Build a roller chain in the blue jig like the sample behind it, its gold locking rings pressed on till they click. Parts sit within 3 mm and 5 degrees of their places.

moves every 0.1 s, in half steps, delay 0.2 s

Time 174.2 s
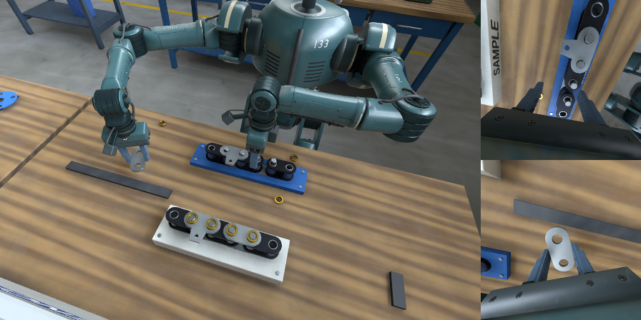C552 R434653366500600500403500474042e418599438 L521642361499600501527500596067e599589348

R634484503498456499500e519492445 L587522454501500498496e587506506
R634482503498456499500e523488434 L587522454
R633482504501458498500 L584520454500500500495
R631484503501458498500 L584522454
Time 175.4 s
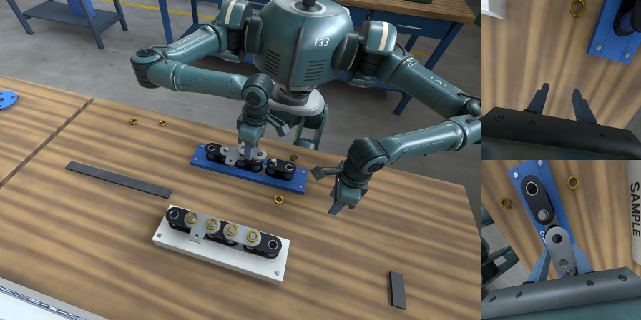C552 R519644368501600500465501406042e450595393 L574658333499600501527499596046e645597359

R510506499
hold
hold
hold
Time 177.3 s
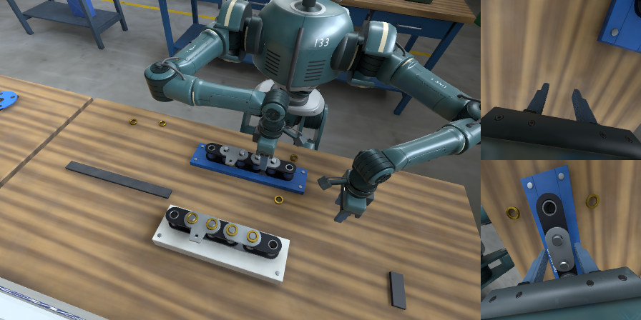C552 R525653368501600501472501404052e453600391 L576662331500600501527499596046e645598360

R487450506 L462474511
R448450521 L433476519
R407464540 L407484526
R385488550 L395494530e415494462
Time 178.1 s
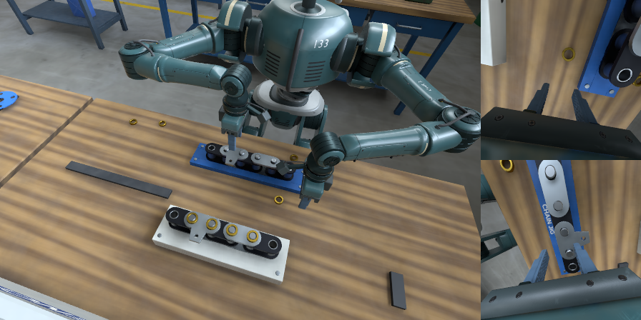C552 R495645381501600500472500404049e428597415 L546658340500600501527499596046e620596350

R380520554 L463538509499500502500
R383518553 L485526505
R383518553500500500497
R381518552500500500497 L500502500
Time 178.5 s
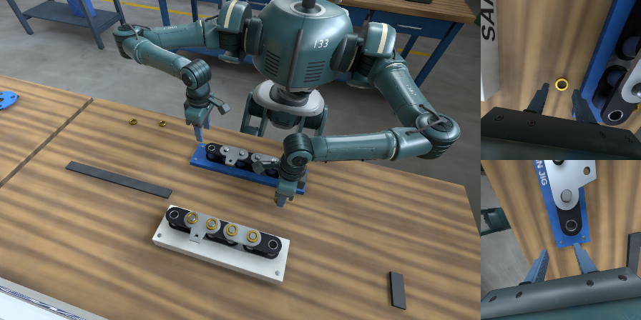C552 R469649392501600500472500404049e417598447 L536664343500600501527499596046e611600348

R378518553
R380518554
R381518552
R382518550e526492578 Le499500502
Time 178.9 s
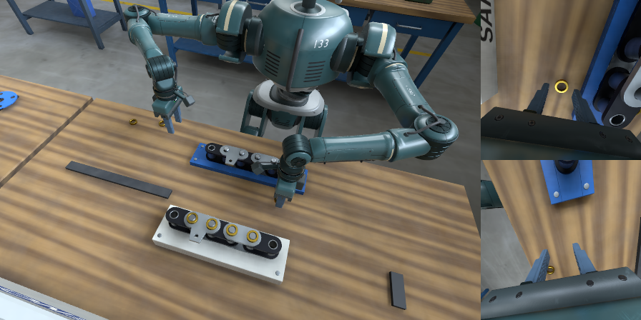C552 R443653404501600500472500404046e418596475 L536664343499600501527499596046e611600348

R381520552e523498565
R388522549500500500500
R398526544
R422536533
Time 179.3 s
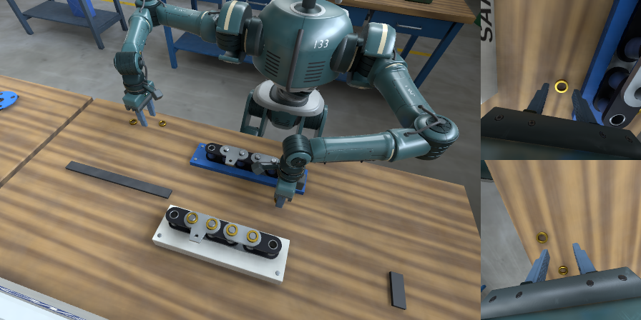C552 R417657415501600500471500404046e423594490 L536664343499600501527499596046e611600348

R448540521499500502500
R475528510
hold
hold
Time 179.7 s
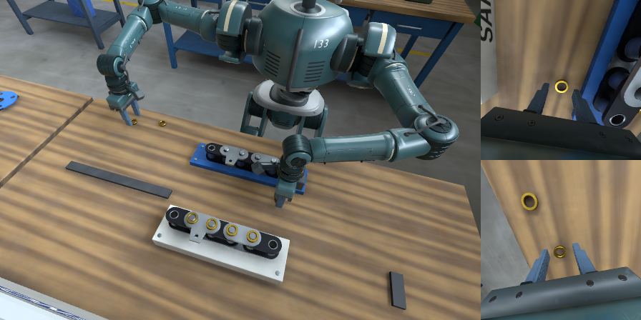C552 R405665421501600500471500404046e424594492 L536664343499600501527499596046e611600348

hold
hold
R494508506 L496508502
R488516511 L495516504500498500500
R489518510 L496520502
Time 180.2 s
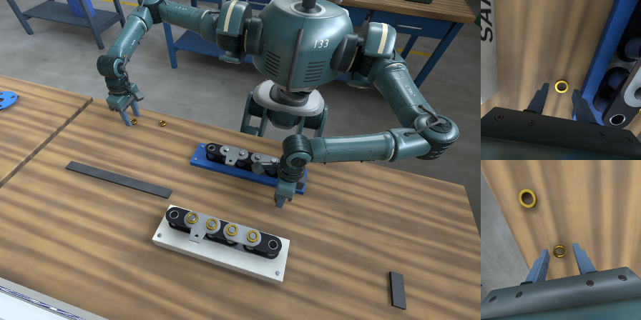C552 R405665421500600500472500404046e424594492 L536664343499600501527500596046e611600348

R498516503500500500471 L500518500500500500472
R500510500 L500512500
R500504500
hold
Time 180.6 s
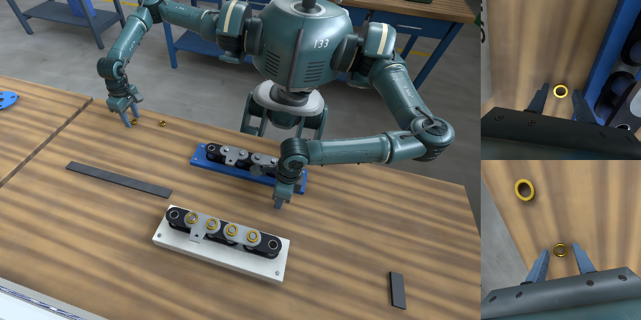C552 R403668422501600500472500404041e424593492 L536668343500600501526499597037e610602348

hold
hold
R501496498 L500496500
R513472491 L500486500
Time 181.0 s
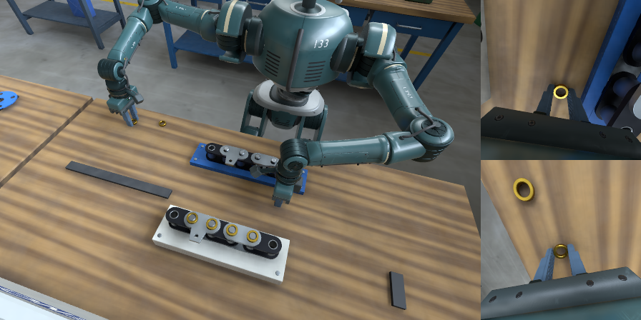C552 R403669422500600500471500404027e424593492 L535669343499600501526499597027e610602348

R532446480 L500470500
R564442460 L501448498
R591450440 L502430501
R606462431 L499418509
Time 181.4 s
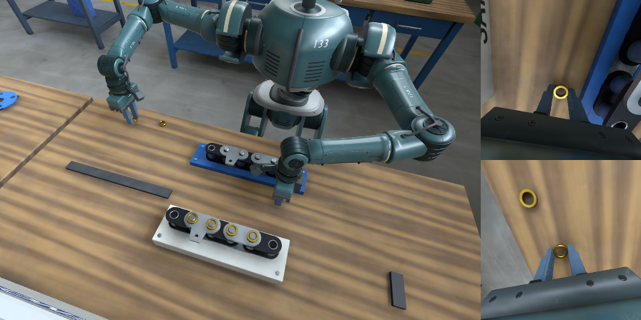C552 R408661419500600499471500404027e424593491 L535664343499600501526500597027e611599348

R611470427501500498500 L495416523
R610474428 L488436552
R609476430 L485462576
R606478431e481510393 L484480587
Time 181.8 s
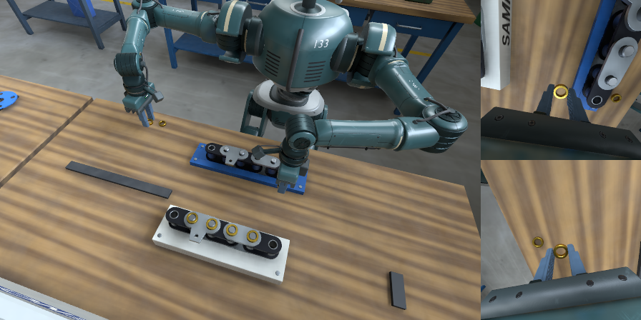C552 R431653404501600500471500404027e418596476 L535647347499600500526500597027e610591348

R595480437e489504395 L485496583
R571484453e496498417 L487514561
R542490472 L494526532
R518496488 L497518512
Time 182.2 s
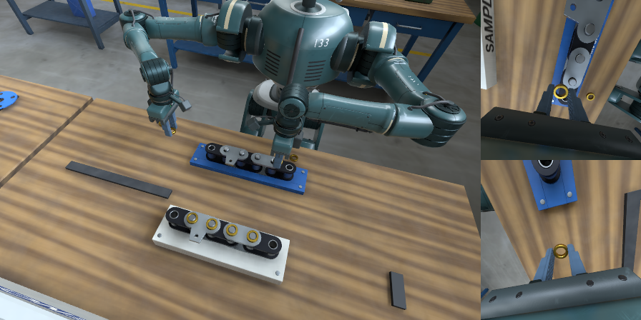C552 R453649390501600500471500404027e416597454 L531644364500600500526500596027e605590348

L500508504
hold
hold
hold
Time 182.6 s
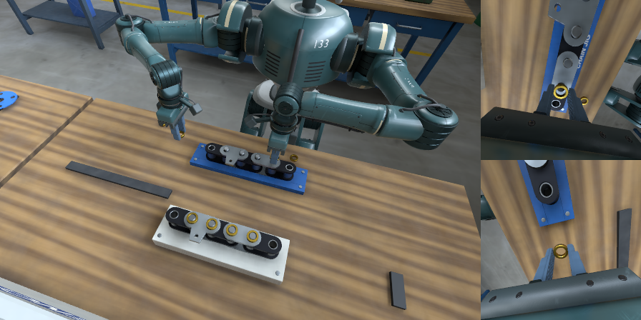C552 R456648387502600500471500404027e416597451 L531647367500600501526499597027e604591348

hold
L498504499
L498508499
L500512500
L500512500499500502500
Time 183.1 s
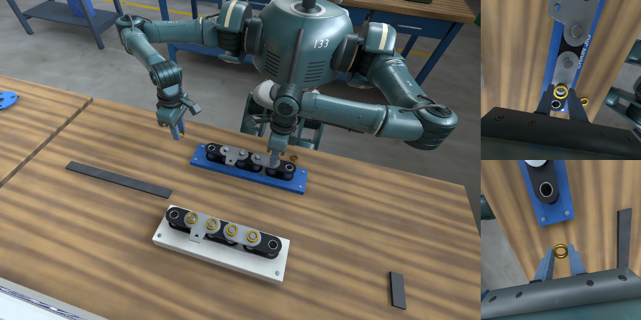C552 R456648387502600500471500404027e416597451 L531648367500600501526499597027e604592348

L500512500
L500512500498500499510
L500508500500500500508
L500502500500500500500
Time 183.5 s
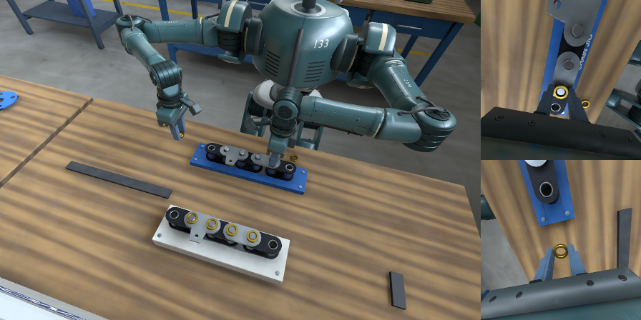C552 R456648387502600500471500404027e416597451 L531651367499600500526500597031e604593348

hold
L500498500
L500490500
L500482500500500500485
hold
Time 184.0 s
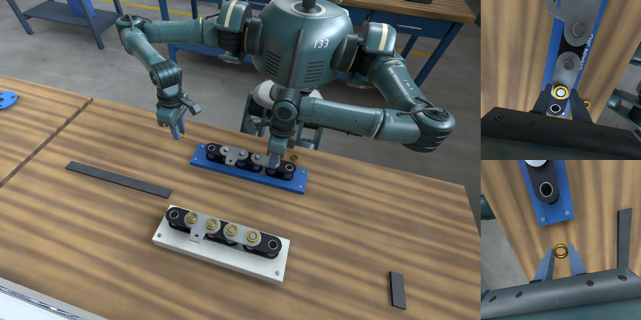C552 R456648387502600500471500404027e416597451 L531651367499600500526500597035e604593348

L500496500
hold
hold
L500506500
L500512500
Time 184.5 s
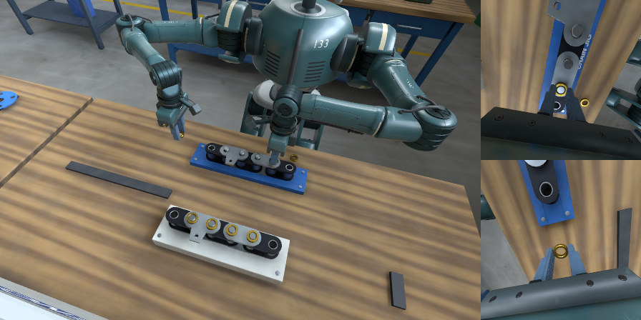C552 R456648387502600500471500404027e416597451 L531648367499600500526500597020e604592348

L500516500
R500500500 L500520500e500500500
L500526500e500504500
L500532500
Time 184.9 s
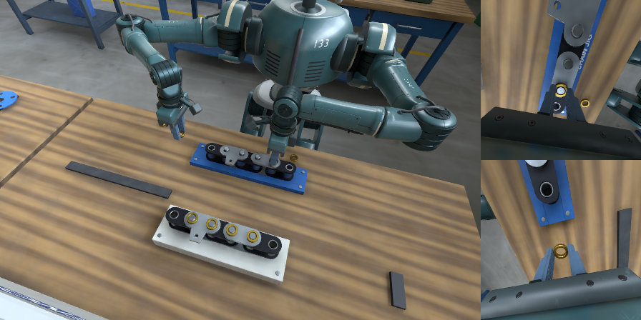C552 R457648388501600500471500404027e416597451 L531649367499600500526501597020e604592348

L500532500
hold
hold
R514488493 L500504500
R535476487 L503478502501500498506
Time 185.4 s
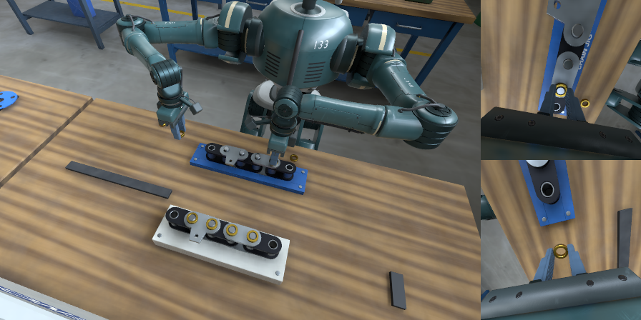C552 R457648388501600500471500404027e416598451 L531649367499600500526501597020e604592348

R561476480 L524450518
R583484478 L550440537500500500512
R596494473499498502500 L572478554
R598500470 L583524560502500501509
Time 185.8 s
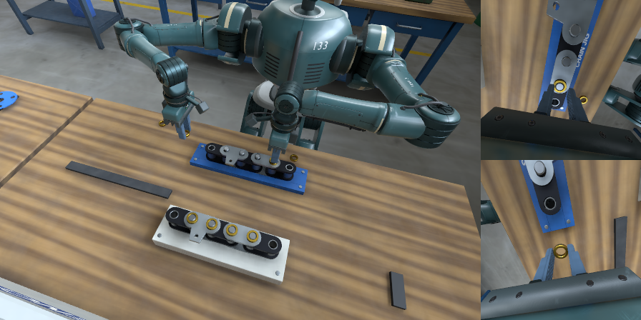C552 R466644385502600500471500404027e418597439 L534643370500600500526500597030e608587349

R592506471500500500500e536496407 L576552556
R583512475e539496418 L559562545
R564520482 L533564526
R544524488 L514566511
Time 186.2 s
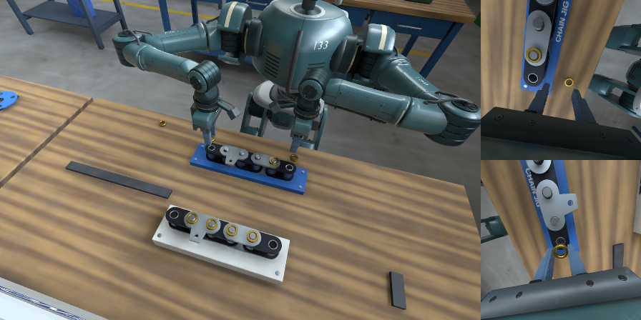C552 R487644379501600500472500404027e426597419 L550648381499600500526500597044e620592350

R520516494 L502560504
L501552503
L500530500
hold
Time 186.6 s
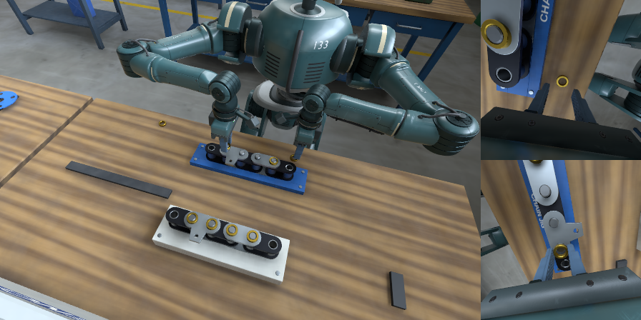C552 R495648376501600500472500404027e429598414 L553661384499600501526499597044e621600350

hold
hold
R500502500 L496510502
R500506500 L493518507
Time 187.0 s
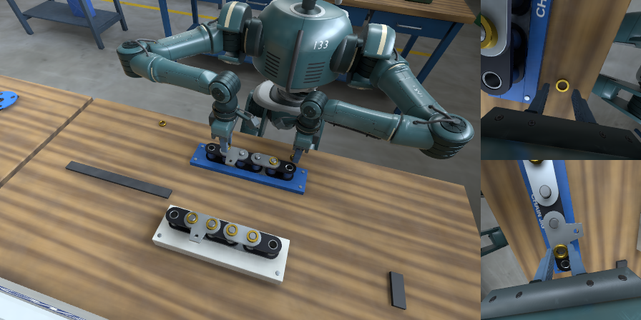C552 R495648376501600500472500404027e429598414 L553664384499600501526500597044e621601350

R500510500 L494520506501500498500
R500512500 L497514501
R500514500 L500510500
R500512500500500500510 L500508500
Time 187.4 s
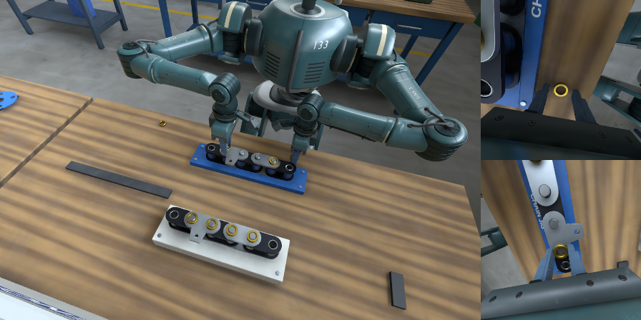C552 R495650376501600500472500404027e429599414 L552667385500600501526499597044e619603349

R500506500500500500508 L500504500e498494499
hold
hold
R500498500
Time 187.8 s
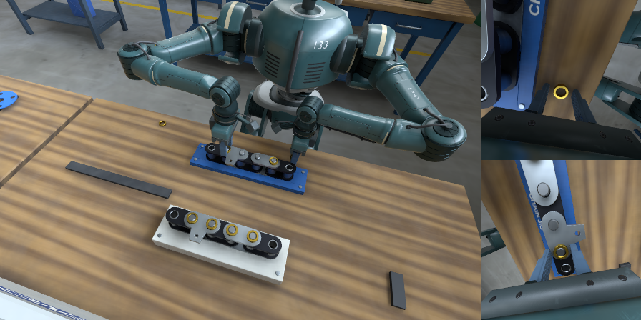C552 R495651376501600500472500404035e429600414 L552668385500600501526499597044e618602349

R500490500
R500484500500500500485 L500500500500500500474
R500488500
hold
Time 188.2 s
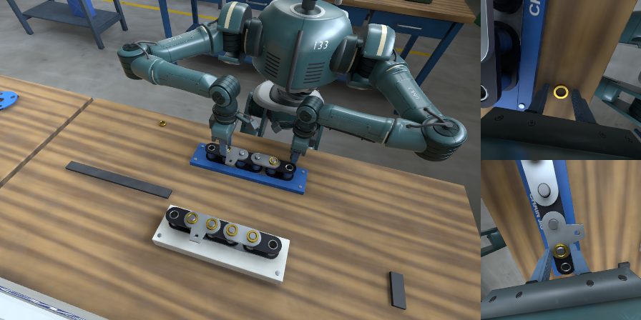C552 R495649376501600500472500404026e429599414 L552668385500600501526499597043e618602349

hold
R500500500
hold
L500496500
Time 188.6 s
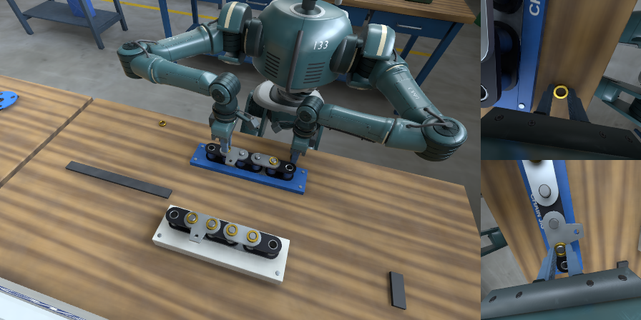C552 R495649376501600500472500404020e429599414 L552668385500600501526499597027e618602349

R500504500 L502476497
R500510500 L506452490
R500512500 L525440464
R500514500 L544438435
R500520500502500501500 L554450416500500500500
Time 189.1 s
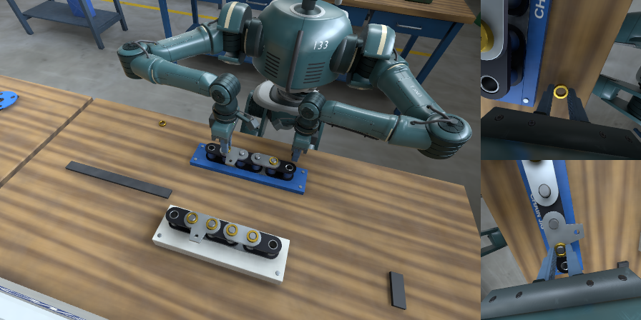C552 R495649376501600499472500404020e429599414 L554661383500600501526499596027e623597350

R500524500 L556466413
R500528500 L547480428
R500532500 L531488448
L516496472
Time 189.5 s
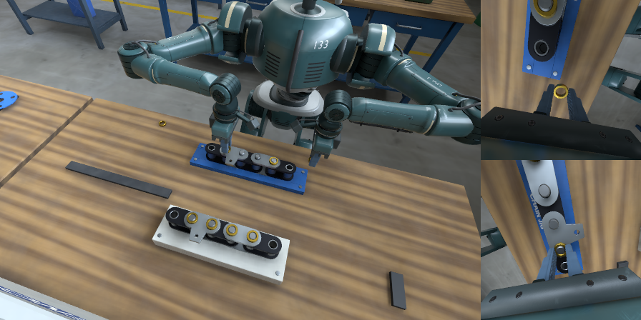C552 R495649376501600499472499404020e429599414 L565652366499600501526499597027e641593358

R500532500 L505500489
hold
hold
hold
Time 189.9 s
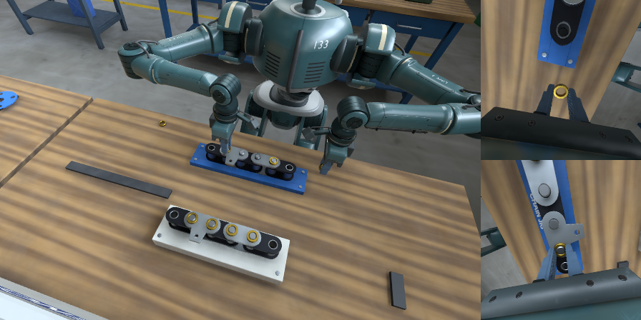C552 R495650376501600499472499404020e429600414 L568651362500600501526499596027e644593359

hold
L496502495
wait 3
R499502502 L489488498
R491476506501500498504 L476476501
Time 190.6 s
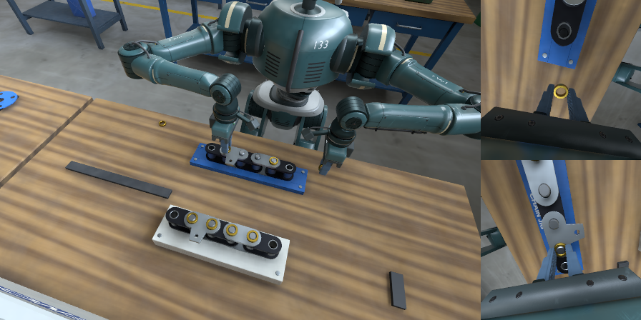C552 R495650376501600499472499404020e429600414 L568651361500600501526499596027e643593359

R456464528 L452472507
R420470558500500500508 L431476515e428480468
R399500573500500500500 L418486516e416480468
R393524574500500500505 L414492516499500502500
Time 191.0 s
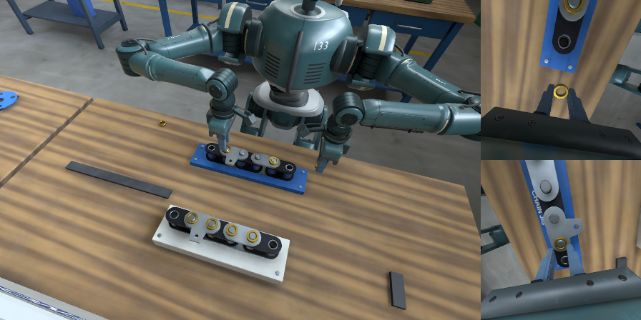C552 R488645381501600500472500404028e423597424 L561646362500600501526499597027e633590354

R395536575 L415494517
R394538577500500500505 L414494519
R394536577 L415496517
R395536575500500500504 L419498515
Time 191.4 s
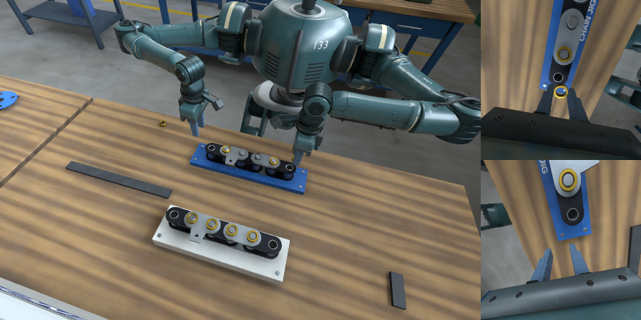C552 R465650397501600499472500404037e416598459 L542644366500600500526500597027e614588349

R399538573 L425502513
R405538567e536488606 L432506513
R423542553 L449514510
R447540535 L465518506
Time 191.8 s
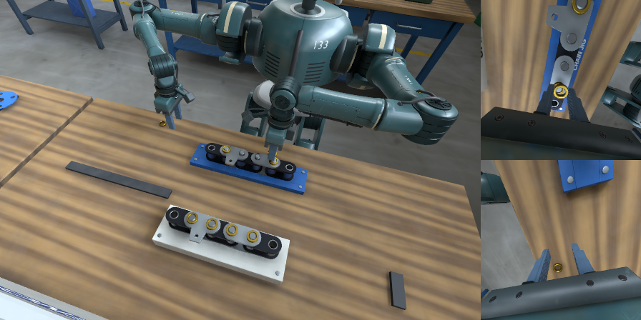C552 R443658413501600499472500404042e422595488 L525644369500600501526500597027e596588349

R474526519 L484512502
R491510506500500500503
R500500500 L500502500
hold
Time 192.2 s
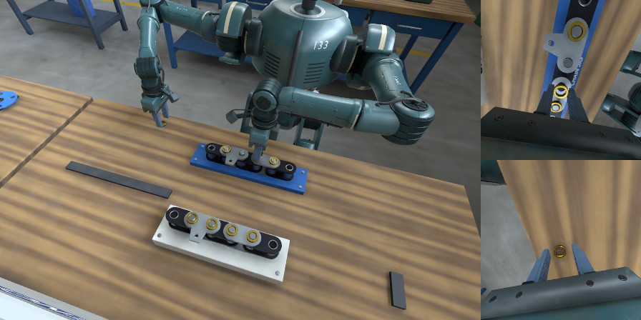C552 R433664420501600499472500404042e425594493 L519647370499600500526500597027e592589349

hold
hold
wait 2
L503500502
hold
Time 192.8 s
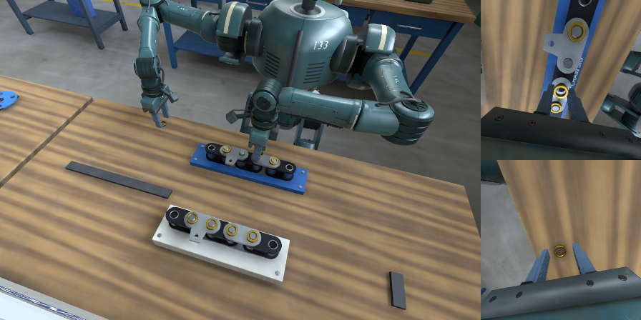C552 R433664420501600499472500404045e425594493 L519647370499600500526500596027e592590349

hold
hold
R492510505502500501500 L497502501
R486518510502502501500 L497506501
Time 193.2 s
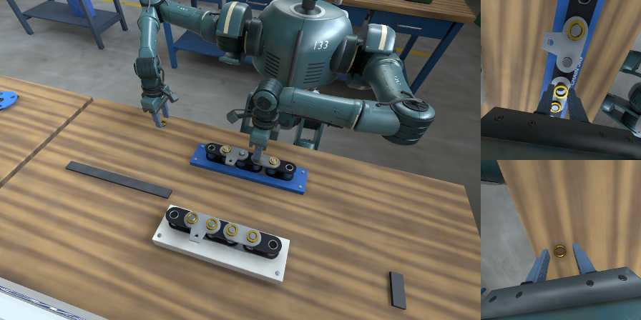C552 R433664420501600499472500404045e425594493 L519647371499600500526500597027e592590349

R490518508 L498512499499500497500
R498514503 L500514500
R500510500 L500514500
R500508500 L500512500500500500510
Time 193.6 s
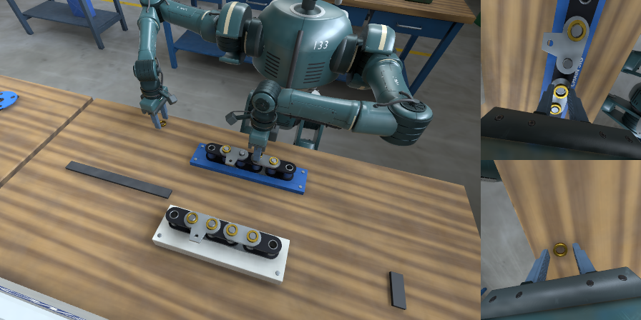C552 R431668421501600500471500404045e425594494 L519649371501600500526500596027e591590349

L500506500502500501508
hold
hold
L500498500
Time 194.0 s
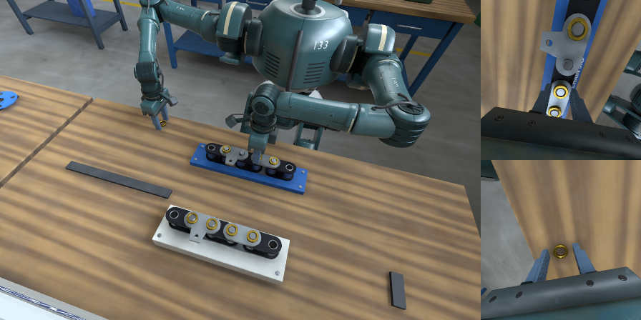C552 R431669421501600500471500404045e425594493 L519651371500600501526499596035e591591349

L500490500
R500500500500500500472 L500484500498498499485
L500488500
L500496500500500500500
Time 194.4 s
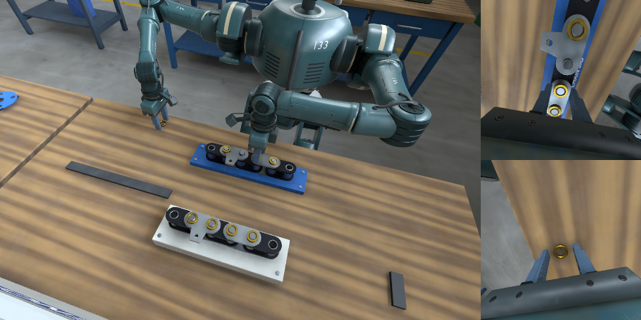C552 R431669421501600500471500404045e425594493 L519649371500600500526499597026e591590349

hold
hold
hold
R501494498
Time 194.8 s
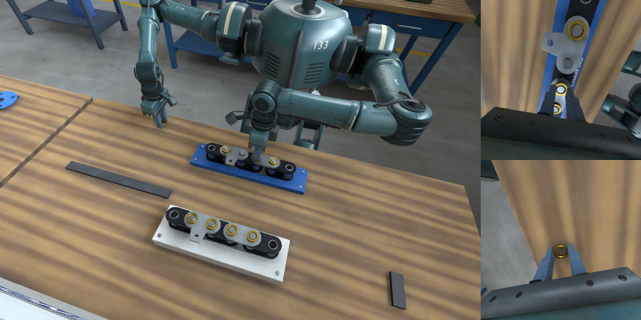C552 R431669421501600500471500404027e425594493 L519648371500600500526499597020e591590349

R508470488 L500504500
R517442470 L500510500
R534432439 L500512500
R548436410 L498512499
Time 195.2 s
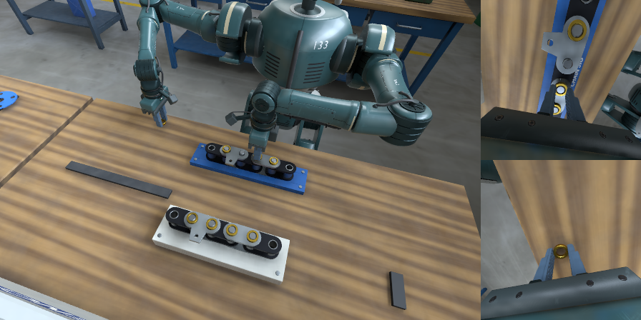C552 R433662418501600500471500404027e424594492 L519649371500600500526499597020e591591349

R558446392500498500500 L498518499
R559456393 L500522500
R548468414 L500528500
R532480440 L500530500
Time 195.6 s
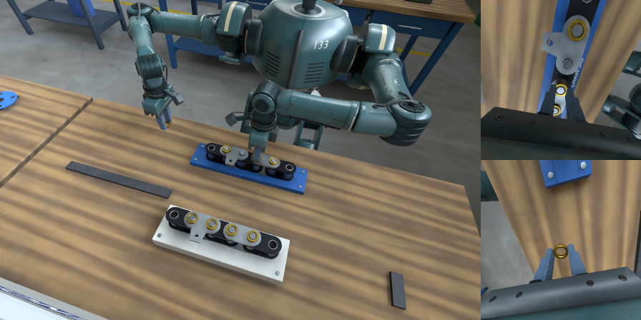C552 R445650397501600500472500404027e417598467 L519649371500600500526500597020e591591349

R515490469 L500530500
hold
hold
hold
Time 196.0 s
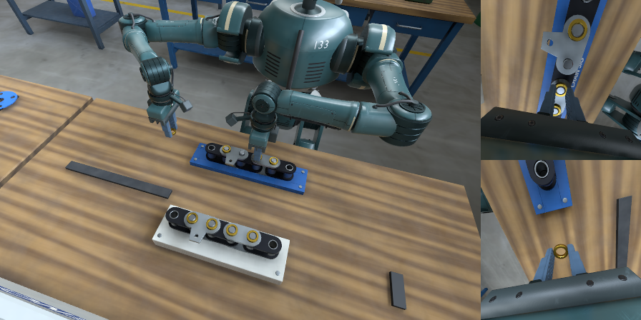C552 R449647389501600499472500404027e416599456 L519649371500600500526500597020e591591349

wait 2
R497502498
R495504497
hold
R498502496
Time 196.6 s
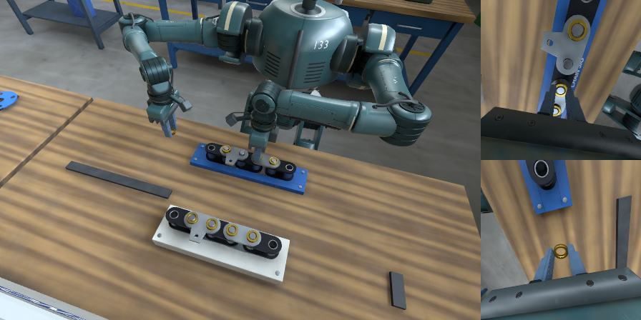C552 R449647389501600499472500404027e416599457 L519649371500600500526500597020e591591349

hold
hold
R513488494e498490489 L500502500
R531476489 L507476500500500500511
R557476482 L540444500
